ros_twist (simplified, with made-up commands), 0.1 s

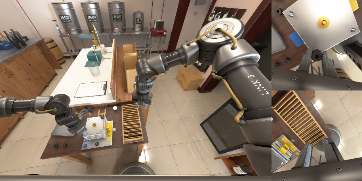R 464 -37 1121, 0 0 -100, -26 -97 0, 30. L 358 351 984, 0 0 -100, -60 -80 0, 25. Base. Head 0 46. Camera 131 0 1616, 70 0 -72, 0 -100 0

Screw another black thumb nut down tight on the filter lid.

right_twist: {linear: {x: 0.000, y: 0.000, z: 0.000}, angular: {x: 0.00, y: 0.00, z: 0.00}}
right_gripper: {position: 0.030}
left_twist: {linear: {x: -0.004, y: -0.005, z: -0.019}, angular: {x: 0.00, y: 0.00, z: 0.00}}
left_gripper: {position: 0.000}
cmd_vel: {linear: {x: 0.000, y: 0.000}, angular: {z: 0.00}}
head: {pan: 0.00, tilt: 0.00}
